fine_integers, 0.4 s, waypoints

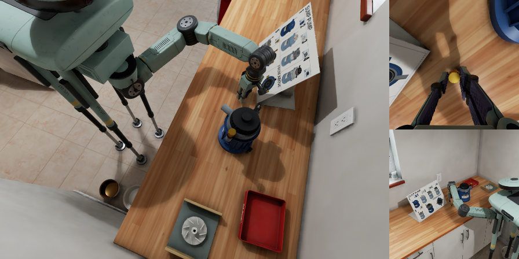R 703 244 44, 0 1 -100, -52 -86 0, 25. Base. Camera 723 -331 798, -18 37 -91, 88 47 2
70266,24368,4434,-30217,8430,68,2517,0,0,0

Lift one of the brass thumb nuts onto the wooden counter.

70262,24347,4151,-30232,8387,52,4235,-4,3,0
